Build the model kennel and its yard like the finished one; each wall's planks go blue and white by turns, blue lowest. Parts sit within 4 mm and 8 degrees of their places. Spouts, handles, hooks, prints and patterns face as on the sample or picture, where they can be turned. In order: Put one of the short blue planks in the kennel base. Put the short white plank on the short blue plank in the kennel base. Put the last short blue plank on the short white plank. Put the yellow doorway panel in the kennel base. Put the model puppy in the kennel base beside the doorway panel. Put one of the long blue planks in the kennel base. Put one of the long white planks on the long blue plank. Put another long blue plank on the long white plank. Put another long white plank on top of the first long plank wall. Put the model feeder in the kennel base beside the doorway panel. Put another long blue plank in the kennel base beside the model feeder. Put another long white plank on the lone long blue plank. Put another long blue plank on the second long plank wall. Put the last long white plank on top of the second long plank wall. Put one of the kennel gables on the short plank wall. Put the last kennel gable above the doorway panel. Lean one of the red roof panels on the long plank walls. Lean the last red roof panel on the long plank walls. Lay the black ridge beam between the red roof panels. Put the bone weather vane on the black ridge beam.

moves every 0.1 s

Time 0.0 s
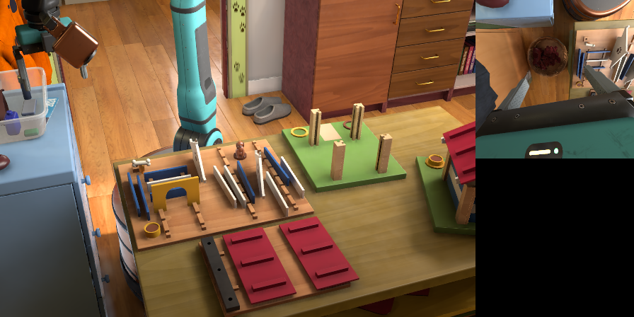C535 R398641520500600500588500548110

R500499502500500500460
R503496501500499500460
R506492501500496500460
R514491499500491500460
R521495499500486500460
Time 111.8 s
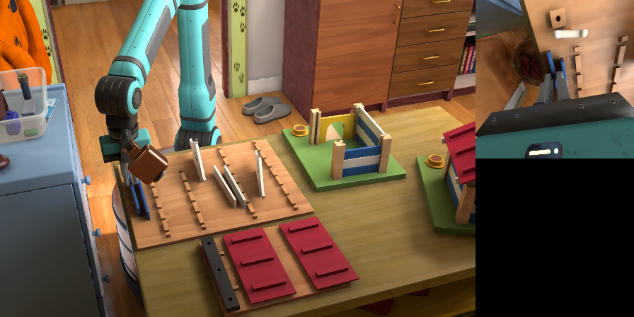C535 R432707518501600501595499532010

R500504501
R500504501
R501504501
R501503502
hold
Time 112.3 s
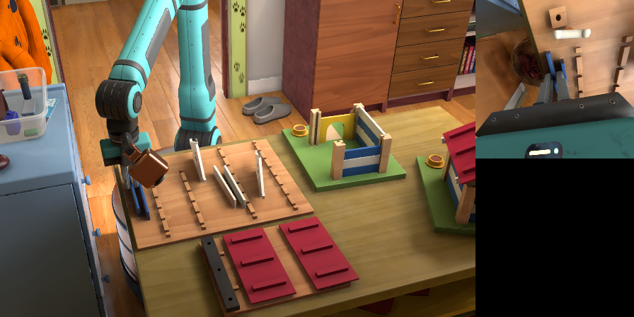C535 R432709518501600501595499532010

R500500501
hold
R500499501500500501490
hold
hold
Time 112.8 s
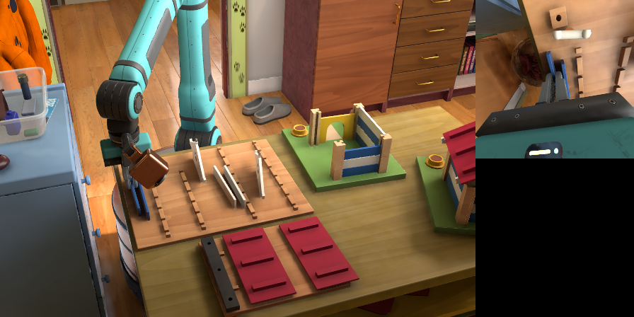C535 R432709518500600501595500532005

hold
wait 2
R500490501
R501480501
R503464502
R507452503
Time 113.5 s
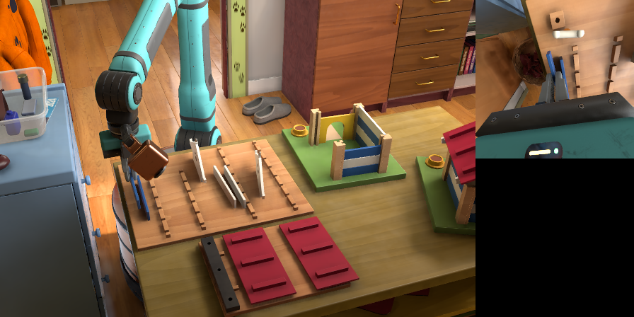C535 R432704518500600501595500532005

R513443505
R520440507
R528442510500501500500
R536446512
R544453514501501500500
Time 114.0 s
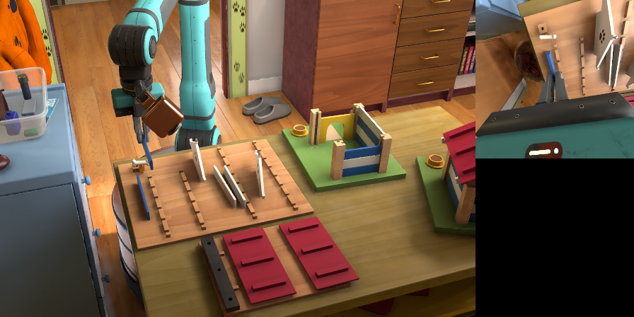C535 R443677522499600500595501532005

R549459516501501499500
R554466517501501499500
R557472518501501499500
R560478519501501500500
R561483519
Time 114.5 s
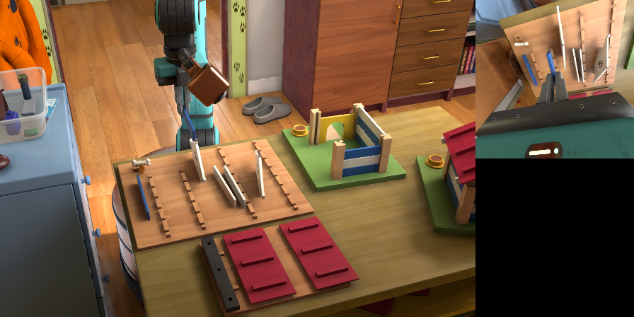C535 R468663529499600502595501530005

R562487519501502499500
R562491520501502499500
R563495520
R564498520501501500500
R564501519501501499500
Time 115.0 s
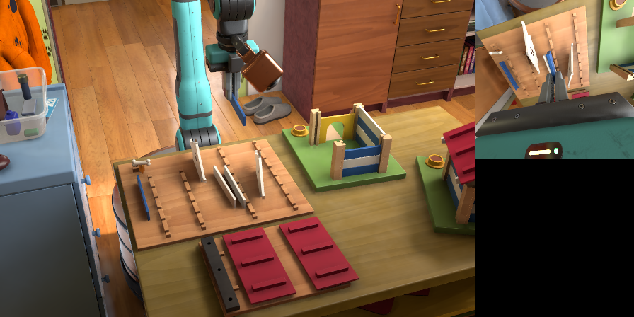C535 R492660537498600503596501529005

R564504519501501499500
R563507519501501499500
R563510520501501499500
R562512520501502499500
R562515520
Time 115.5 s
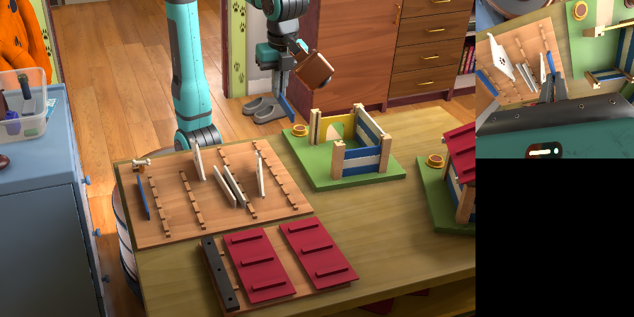C535 R523663547498600504596500526005

R561518519502501500500
R559521518502501500500
R553524516
R544525514
R530524509500501499500
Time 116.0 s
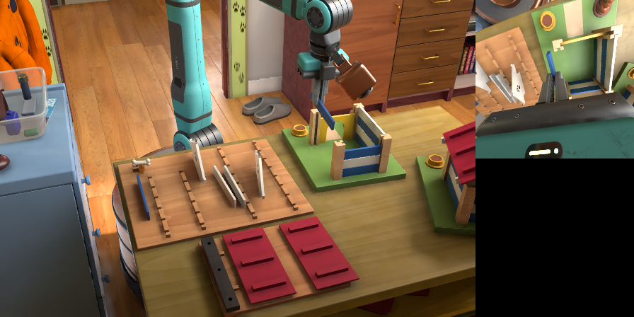C535 R546673555498600506597501526005

R517519505
R507512502
hold
hold
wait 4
R498499500
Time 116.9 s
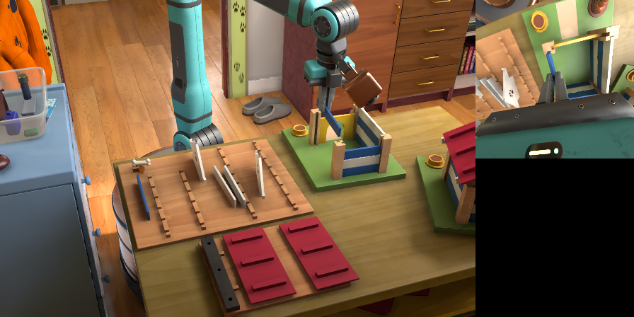C535 R549677555498600506597500525005

hold
hold
hold
R499504500
R499508500501500500500
